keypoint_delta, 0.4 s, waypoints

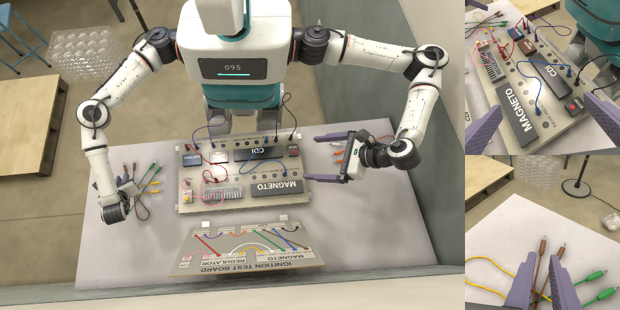R -517 945 288, -34 68 64, 88 0 47, 21. L 194 800 295, -66 70 25, 36 0 93, 125. Base. Camera 1017, -8 93 36, 100 9 0

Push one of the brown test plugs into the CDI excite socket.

R501499499 L501500501501501503498500494 B488500450
